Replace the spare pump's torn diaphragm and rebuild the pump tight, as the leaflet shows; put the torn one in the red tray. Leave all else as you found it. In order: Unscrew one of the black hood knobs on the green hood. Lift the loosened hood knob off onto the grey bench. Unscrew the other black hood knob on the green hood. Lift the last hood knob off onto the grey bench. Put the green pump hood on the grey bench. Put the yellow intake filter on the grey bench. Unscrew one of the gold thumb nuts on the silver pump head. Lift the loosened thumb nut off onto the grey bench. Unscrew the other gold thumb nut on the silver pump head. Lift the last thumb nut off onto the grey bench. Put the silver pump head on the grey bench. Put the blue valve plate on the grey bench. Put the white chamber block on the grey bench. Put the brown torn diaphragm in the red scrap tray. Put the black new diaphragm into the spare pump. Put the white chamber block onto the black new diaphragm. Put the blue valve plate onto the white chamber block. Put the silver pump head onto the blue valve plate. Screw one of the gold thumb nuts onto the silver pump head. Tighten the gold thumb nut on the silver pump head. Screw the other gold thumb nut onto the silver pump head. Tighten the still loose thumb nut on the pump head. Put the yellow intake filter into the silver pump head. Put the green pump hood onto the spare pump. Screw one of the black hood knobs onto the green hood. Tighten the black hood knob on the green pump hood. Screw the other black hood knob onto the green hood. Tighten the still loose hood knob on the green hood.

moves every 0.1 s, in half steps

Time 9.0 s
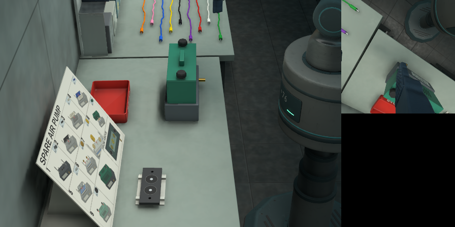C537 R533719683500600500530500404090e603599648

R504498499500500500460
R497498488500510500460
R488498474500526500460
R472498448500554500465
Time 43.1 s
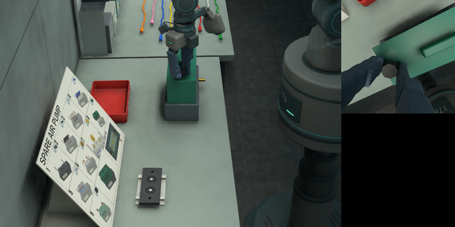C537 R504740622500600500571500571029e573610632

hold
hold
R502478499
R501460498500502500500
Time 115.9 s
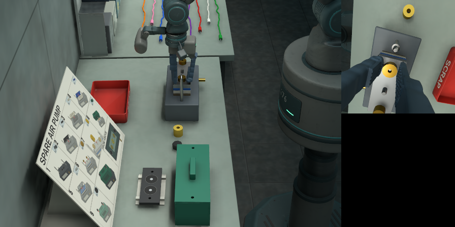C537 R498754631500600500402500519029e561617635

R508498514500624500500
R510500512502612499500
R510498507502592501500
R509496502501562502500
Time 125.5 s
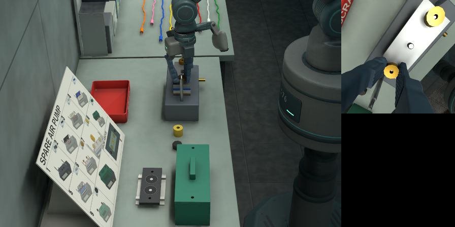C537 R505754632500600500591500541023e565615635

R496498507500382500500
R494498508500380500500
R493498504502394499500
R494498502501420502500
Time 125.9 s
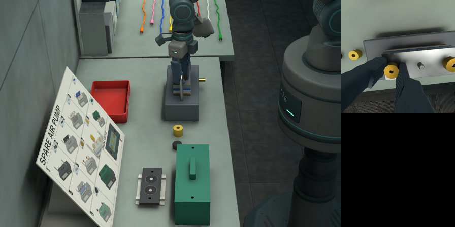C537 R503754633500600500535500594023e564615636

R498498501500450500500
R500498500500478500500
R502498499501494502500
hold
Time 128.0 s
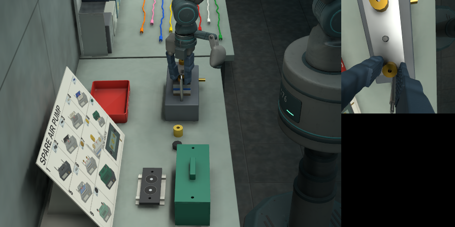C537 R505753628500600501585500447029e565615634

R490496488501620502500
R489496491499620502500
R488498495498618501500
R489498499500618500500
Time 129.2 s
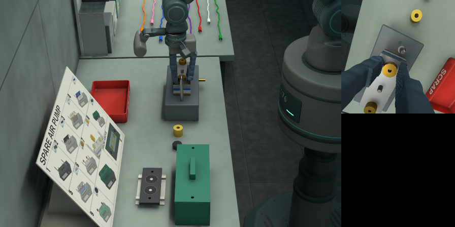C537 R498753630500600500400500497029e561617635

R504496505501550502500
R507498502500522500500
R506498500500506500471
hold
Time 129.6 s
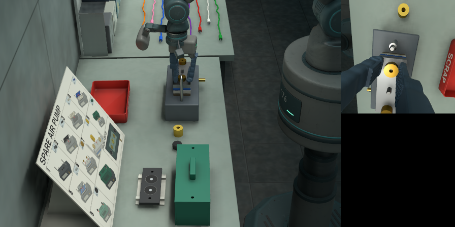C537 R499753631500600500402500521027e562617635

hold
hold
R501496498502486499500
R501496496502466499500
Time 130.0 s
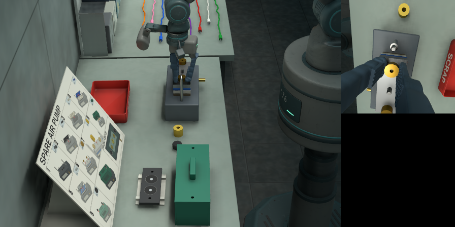C537 R499753631499600500402499517023e562616635

R502496491499436498500
R503496489499406498500
R505496488499388498500
R507496488499382498500
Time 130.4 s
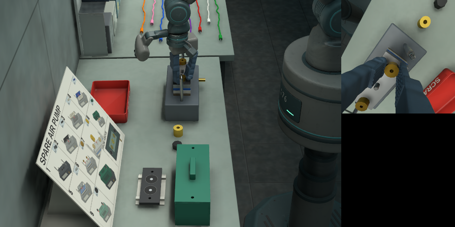C537 R499753629499600501409500458023e562616634

R509496489499380498500
R512496490499380498500
R513496494499380498500
R513496496499380498500
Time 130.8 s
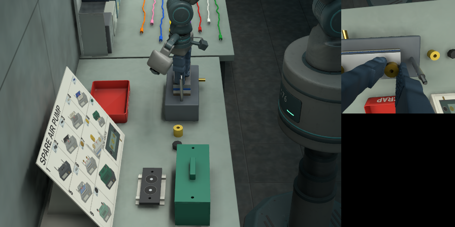C537 R501753628499600500473500404023e563616633

R514496498501380498500
R515496502502380499500
R514496504502380499500
R512496507502382499500
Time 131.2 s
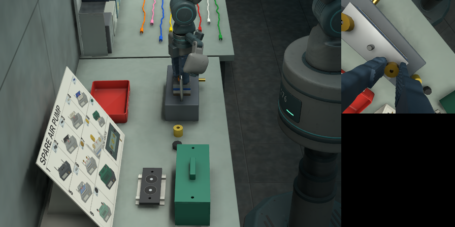C537 R504753628499600500556500417023e565615634

R510496507502382499500
R509496510502380499500
R505496511502380499500
R503496512502380499500
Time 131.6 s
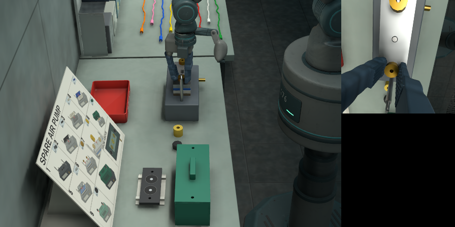C537 R505753630500600500599500488023e565614635

R501496510502380499500
R499496511502380499500
R496496509502394499500
R497496505501418502500
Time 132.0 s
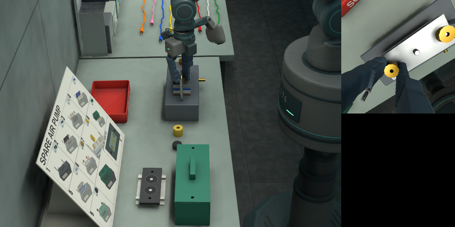C537 R504753632500600500575499566023e565615636

R499496502501450502500
R501492502500478500500
R502492499
R502494499500500500500
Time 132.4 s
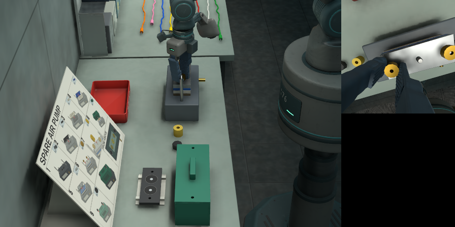C537 R504752633500600500558500581023e565614636

hold
hold
R504476499
R504450499
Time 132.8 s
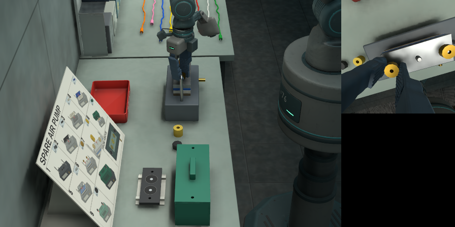C537 R504751633500600500559500581023e566614636

R502426499
R499422498500506500500
R489444491500526500500
R478472481500550500500
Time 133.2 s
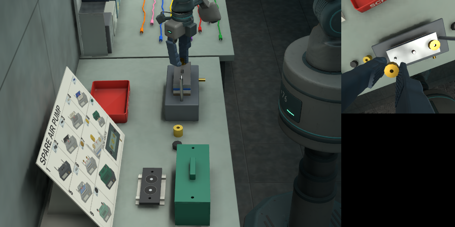C537 R502736632500600501568500573023e574609636

R462494471500580500500
R452500464500604500500
R447516459500614500500
R447538459499616502500
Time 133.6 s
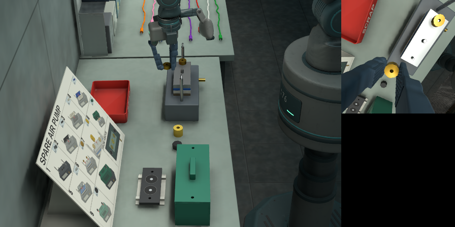C537 R492739624501600501600499508023e567613633

R447572459499618502500
R447596459499618502500
R447612459501618502500
R447612459501618504500
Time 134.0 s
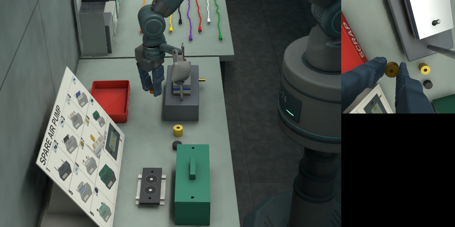C537 R480759616501600501572500431023e551627627

R449606461499614504500
R452596464499606504500
R465578473499580504500
R478562483499552502500
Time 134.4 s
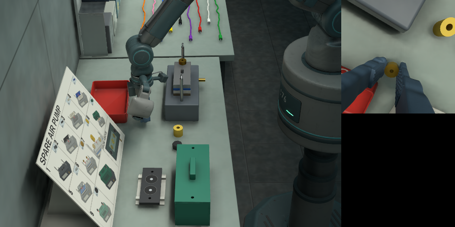C537 R471778609501600501514501401023e538644622

R491540492499524502500
R499524498
R500510500
R502506499500500500513
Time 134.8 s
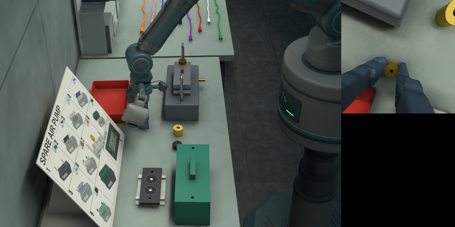C537 R470783608500600500507500400023e535649621

hold
hold
hold
hold
hold
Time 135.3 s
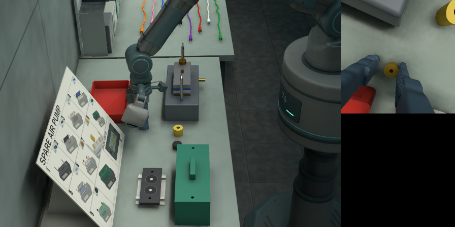C537 R470784608500600500507500400036e535649621

R503474497
R503448497501502502493
R507416504501514502500
R516398518500532500500
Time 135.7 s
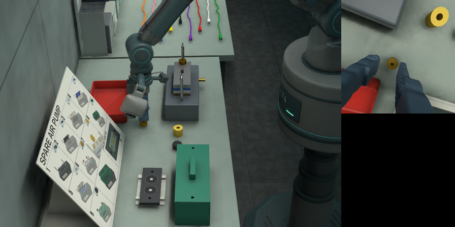C537 R471775608499600501503501400036e539643622

R527386542500562500500
R538386560500590500500
R543396571499608498500
R547412574499616498500
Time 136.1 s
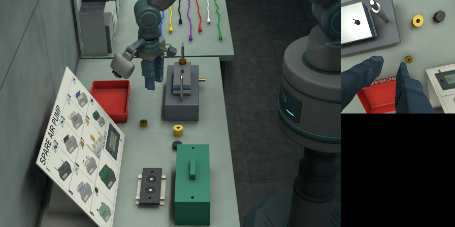C537 R478750621499600500439500421029e551626629

R547444574499618498500
R547474574502618499500
R547494574502616499500
R547498574502616499500
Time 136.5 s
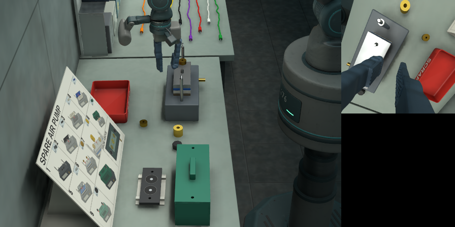C537 R487745636499600500400499493029e560618637

R548498573502616499500
R548498573502616499500
R546496572502616499500
R545496570500612500500
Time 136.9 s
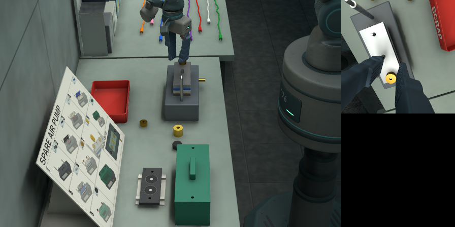C537 R497745652500600500428500570029e565614644

R538498560502596499500
R532498545502572499500
R517498524502540499500
R509496508502516499500
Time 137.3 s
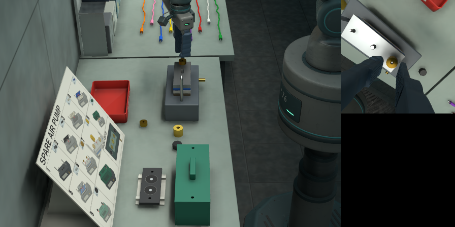C537 R502745660499600500466500594029e569612648

hold
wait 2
R504498499500500500500
hold
R502510499
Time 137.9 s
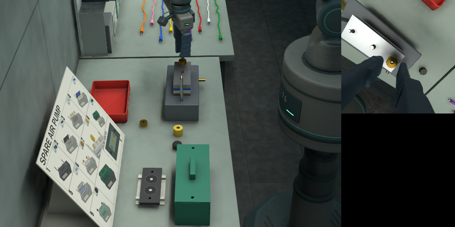C537 R502745660500600501466499594029e569612648

R502530499500498500500
R501542498
R503540497
R503528497
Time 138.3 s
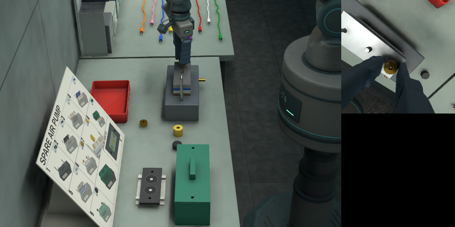C537 R502752660500600501465499594029e564616649

R505516496
R503506495
hold
hold
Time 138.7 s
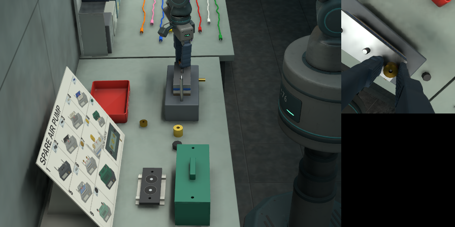C537 R502754660500600501466499594029e563617649

R503502497500500500471
hold
hold
hold
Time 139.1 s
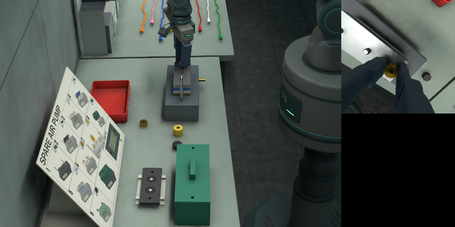C537 R502754660499600501466499594023e563616649

hold
hold
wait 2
R502500499498490499500
R501498498498480499500
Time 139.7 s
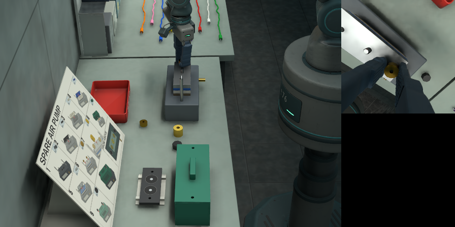C537 R502754660499600501462499592023e563616649

R499496498499464498500
R499496496499446498500
R496496495499420498500
R495496491499398498500
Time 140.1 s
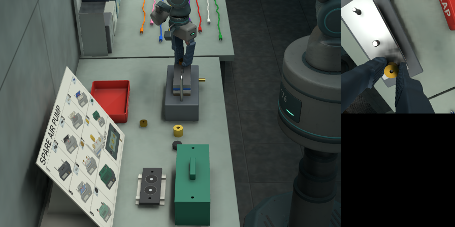C537 R501754659500600501425499566023e562617649

R497496488498386499500
R499496488498384499500
R500496487498384499500
R502496487498384499500
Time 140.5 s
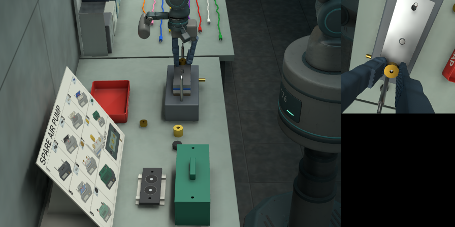C537 R500754657499600501401500489023e562617648

R505496488499384498500
R507496488499384498500
R509496489499384498500
R510496491499384498500
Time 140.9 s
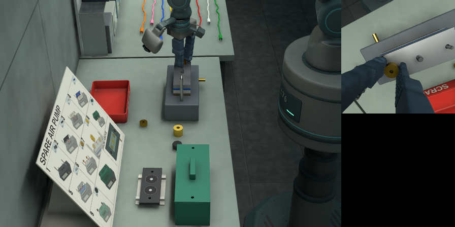C537 R502754655499600500442500419023e563616647

R510496493499384498500
R513496496501384498500
R512496499501384498500
R513496500501384498500
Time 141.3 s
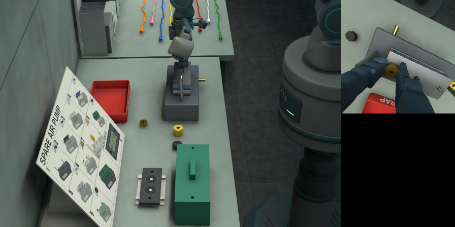C537 R504754654499600500522500402023e564615646

R513496502501384498500
R512496505502384499500
R510496505502384499500
R509496508502384499500
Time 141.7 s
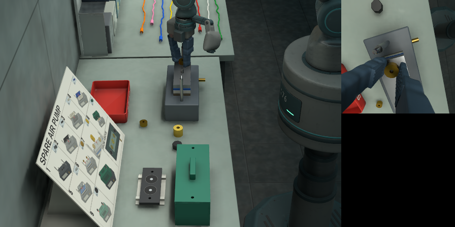C537 R506754656500600500587500451023e565615647

R507496508502384499500
R505496509502384499500
R503496510502384499500
R500496508502384499500
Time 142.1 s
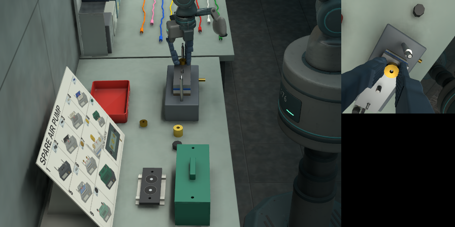C537 R506754658500600500595500532023e565615648

R498496509502384499500
R496496507500388500500
R497496505500408500500
R499496502500434500500
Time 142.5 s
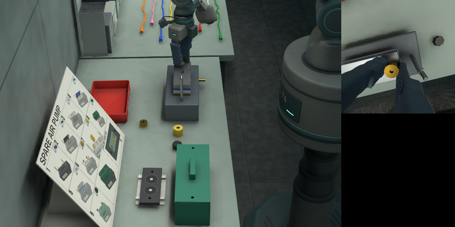C537 R504754660500600500550500587023e564615649

R500496500500464500500
hold
hold
hold
R504496499500500500510
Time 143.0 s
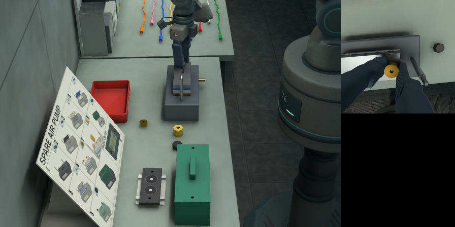C537 R504754660500600500541500591023e564616649

R504496499500500500506
hold
hold
R502498499500506500500
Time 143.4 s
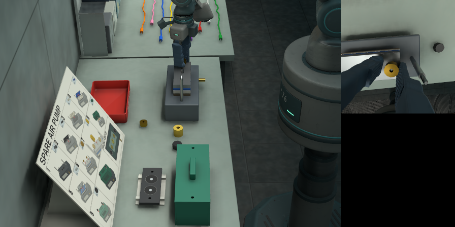C537 R504754660500600500541500591029e564615649

R504500501500518500500
R508498500500534500500
R510498497502552501500
R510496493502576501500
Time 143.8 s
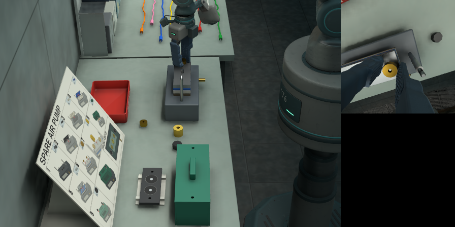C537 R505754660500600501566499575029e565615649

R511498488500602500500
R509496487500618500500
R506498486500622500500
R503498482501624502500
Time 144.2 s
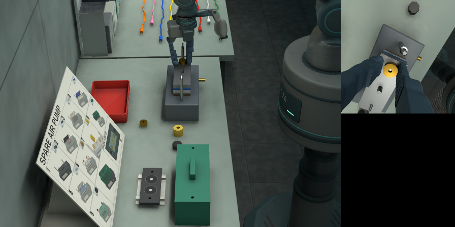C537 R507754657500600501600500502029e565615648

R501498483501624502500
R497496484500622500500
R494496487498622501500
R490498488498624501500
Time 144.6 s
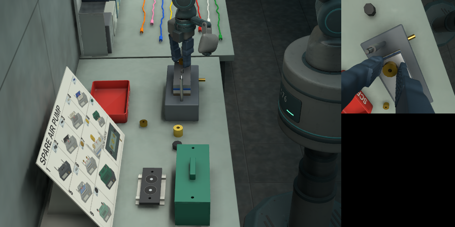C537 R505754654500600501564500423029e565615646

R489498491501624502500
R488498493501624502500
R489498497501622502500
R488498501500622500500
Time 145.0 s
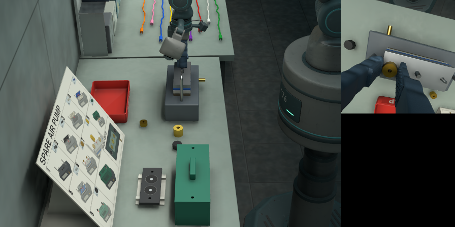C537 R503754653500600501481501402029e563616646

R487498504500622500500
R490496507501624502500
R493496510501624502500
R495496512501624502500
